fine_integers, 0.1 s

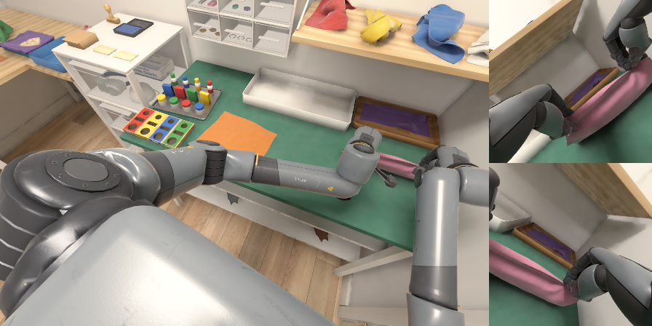R 679 -247 90, 32 0 -95, 95 -2 32, 0, tips 16 50 120, 24 54 124, 6 56 125, -13 49 121. L 650 -69 88, 43 -2 -90, -90 4 -43, 0, tips 15 -40 124, 24 -51 125, 6 -51 125, -13 -47 121. Base. Camera 111 37 612, 48 29 -83, 52 -85 0
67916,-24668,8951,20661,20216,3399,0,1575,4967,11990,2410,5373,12406,560,5630,12521,-1275,4922,12138,65017,-6873,8840,-19317,20244,-4610,0,1535,-3989,12388,2381,-5101,12510,560,-5144,12489,-1257,-4715,12115,0,0,0

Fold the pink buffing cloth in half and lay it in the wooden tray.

67763,-24405,10756,20269,19676,4045,0,2160,7295,10569,2212,3493,11489,560,4441,11920,-1284,4915,12139,64879,-6468,10782,-18910,20274,-4942,0,2212,-7807,10320,2192,-2729,11340,560,-4028,11843,-1301,-4703,12115,11,0,5
